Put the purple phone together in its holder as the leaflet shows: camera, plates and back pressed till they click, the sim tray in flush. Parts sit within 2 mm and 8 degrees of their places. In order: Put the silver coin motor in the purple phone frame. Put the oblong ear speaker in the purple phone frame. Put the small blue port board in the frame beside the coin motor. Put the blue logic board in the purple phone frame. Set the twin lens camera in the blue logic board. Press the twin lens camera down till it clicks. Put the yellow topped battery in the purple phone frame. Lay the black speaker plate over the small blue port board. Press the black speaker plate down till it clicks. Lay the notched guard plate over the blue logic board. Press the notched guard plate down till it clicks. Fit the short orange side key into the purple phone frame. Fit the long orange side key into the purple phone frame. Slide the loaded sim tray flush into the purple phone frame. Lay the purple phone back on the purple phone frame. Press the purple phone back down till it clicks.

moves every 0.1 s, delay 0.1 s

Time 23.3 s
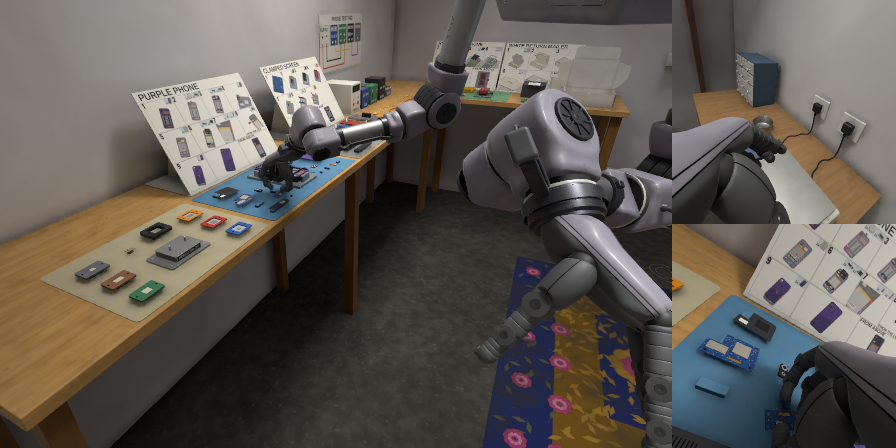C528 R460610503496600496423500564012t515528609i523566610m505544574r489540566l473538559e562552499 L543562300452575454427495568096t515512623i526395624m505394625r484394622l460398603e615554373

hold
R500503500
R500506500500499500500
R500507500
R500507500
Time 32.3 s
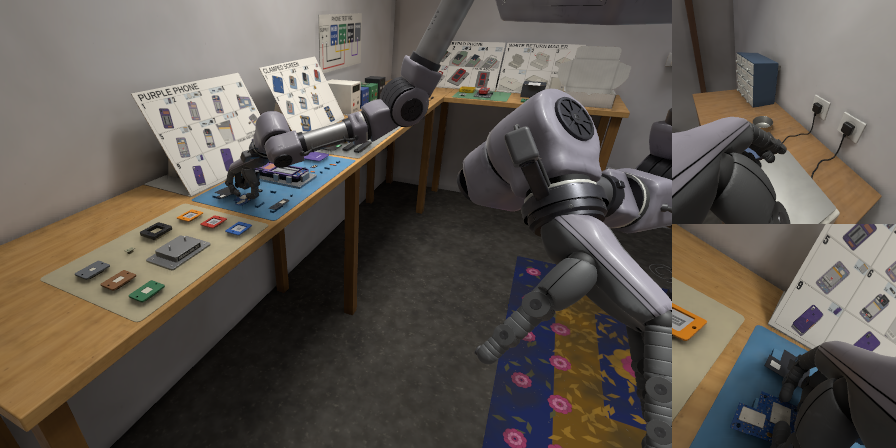C528 R438612496497600496421500561009t515529609i522564610m505543574r489540566l473538559e540548489 L543562300452575454427495568096t515512623i526395624m505394625r484394622l460398603e615554373

hold
Rt500501500i500498500
Rt500505500i499495500
hold
Ri499495500
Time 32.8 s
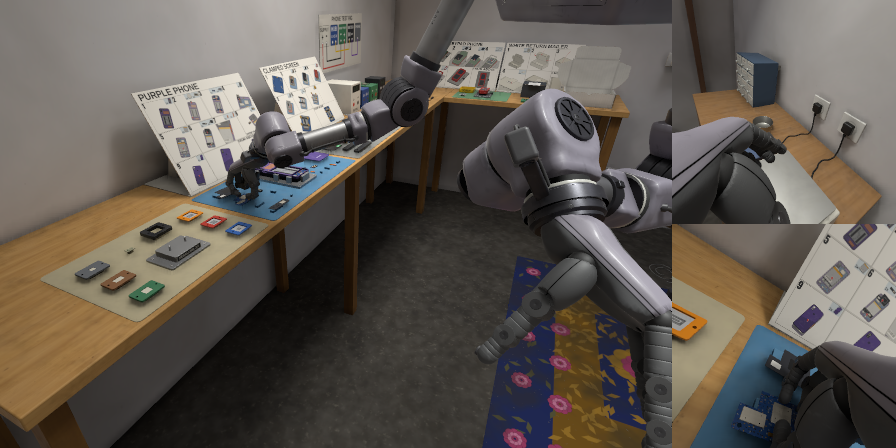C528 R438612496497600496421500561006t515532609i522561610m505543574r489540566l473538559e540548489 L543562300452575454427495568096t515512623i526395624m505394625r484394622l460398603e615554373

Rt501500499i500498499
Rt501503498i500496497m500500498r500500499l500500499
Rt501506497i499494496m500500497r500500497l500500497
Rm500500497
Rt501507497i500493496m500500497r500500497
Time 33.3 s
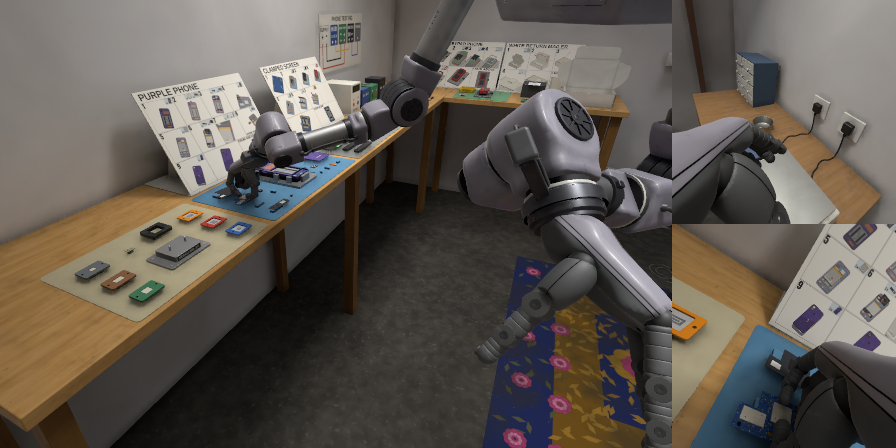C528 R438612496497600496421500561006t515531609i522560610m505544572r489540564l473538557e540548489 L543562300452575454427495568096t515512623i526395624m505394625r484394622l460398603e615554373

Rm500500497r500500497l500500498
Rm500500497l500500498
Rm500500497r500500497l500500498
Rm500500497r500501497l500501498
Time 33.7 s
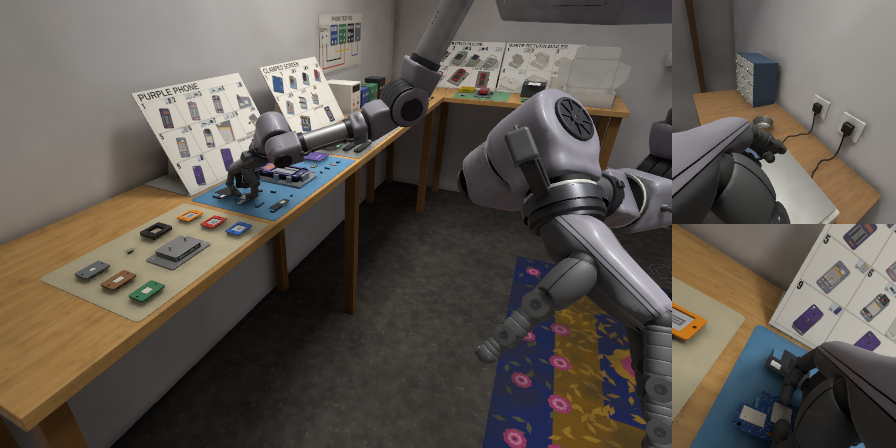C528 R438612496497600496421500561006t515531609i522560610m505544569r489540561l473538555e540548489 L543562300452575454427495568096t515512623i526395624m505394625r484394622l460398603e615554373

hold
R500499500m500500497r500501498l500501498
R500496500
R500490501
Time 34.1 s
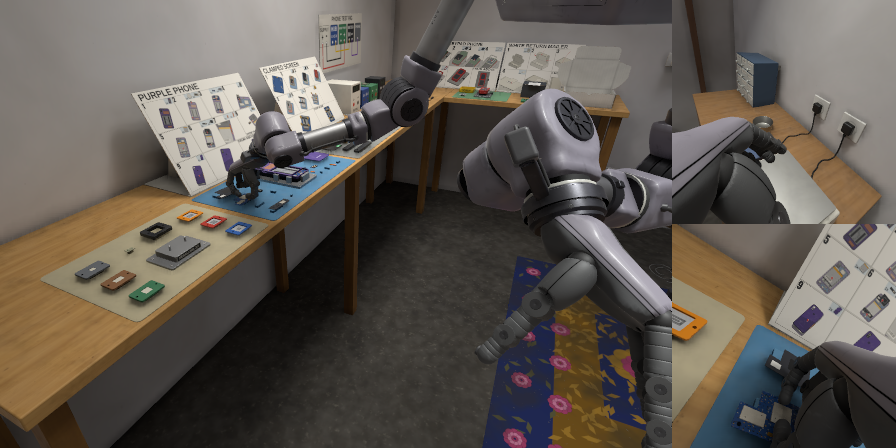C528 R438612496497600496421500561006t515531609i522560610m505544565r488541558l473539553e540548489 L543562300452575454427495568096t515512623i526395624m505394625r484394622l460398603e615554373

R501483504500500502500m500501498r500501499l500501499
R503477512501500507500
R506476522502500511500
R509482529503500514500
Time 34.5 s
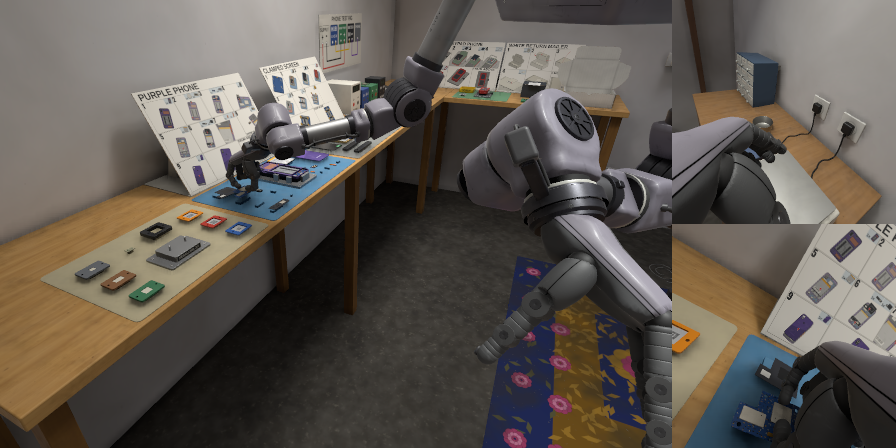C528 R439605498492600496421496561006t515531609i522560610m505544563r488542556l472540552e543549492 L543562300452575454427495568096t515512623i526395624m505394625r484394622l460398603e615554373

R510489533504500516500
R510495539504499511500
R510498544503499505500
R508499548502500499500
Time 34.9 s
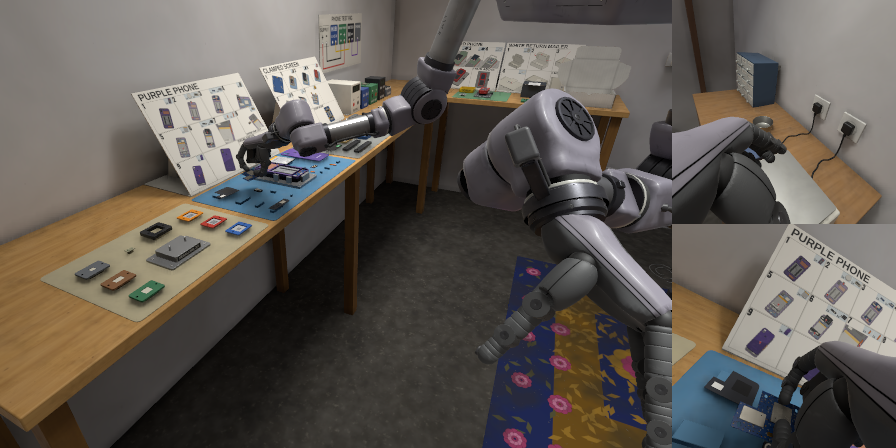C528 R442600512474596502423478560006t515531609i522560610m505545562r488542556l472540551e555549505 L543562300452575455427495568096t515512623i526395624m505394625r484394622l460398603e615554373

R509502545500500494500
R506503541498500489500
R505504537496500486500
R504506533496500486500
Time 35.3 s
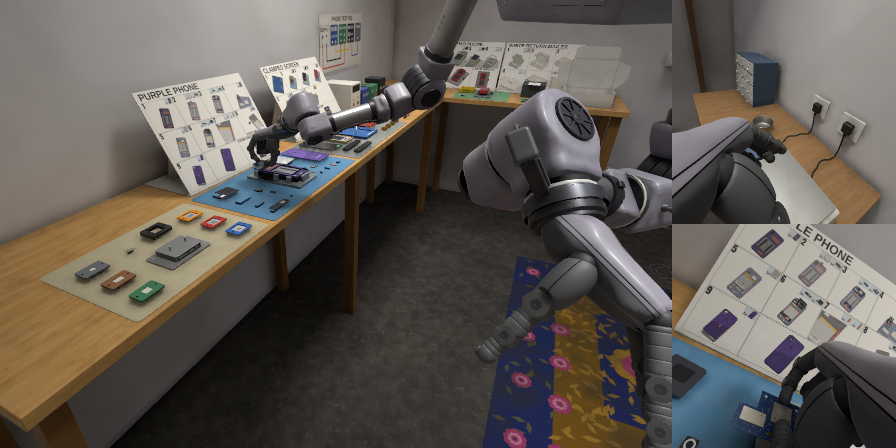C528 R446600531481598502421484559006t515531609i522560610m505545562r488542556l472540551e556543521 L543562300452575455427495568096t515512623i526395624m505394625r484394622l460398603e615554373

R505508528497500489500
R503510519498500494500
R502510511
R501507504
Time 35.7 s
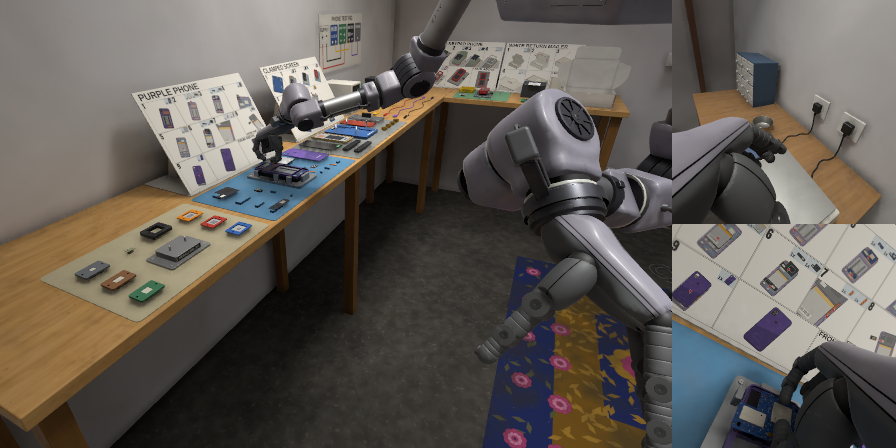C528 R449604543496600496420499560006t515531609i522560610m505545562r488542556l472540551e551538527 L543562300452575455427495568096t515512623i526395624m505394625r484394622l460398603e615554373

R501503501500500500500
hold
hold
R499501500
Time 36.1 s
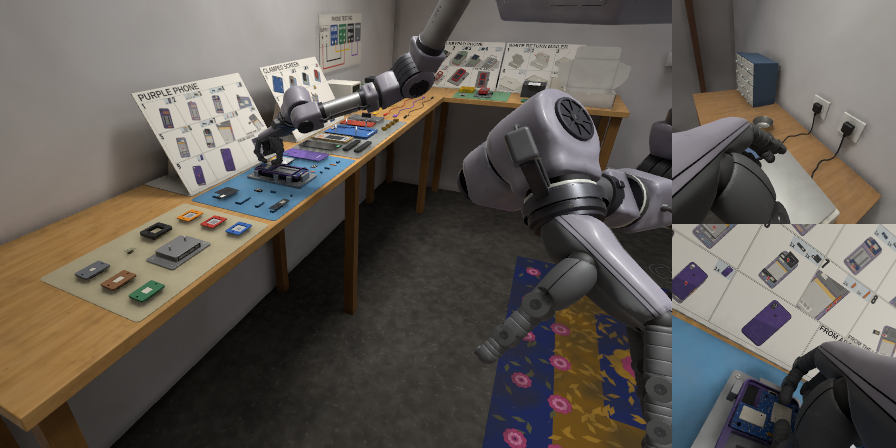C528 R449605544496600496420500560006t515531609i522560610m505545562r488542556l472540551e551538527 L543562300452575454427495568096t515512623i526395624m505394625r484394622l460398603e615554373

R499502500500501500500
R499502500
R500502500
R500502500
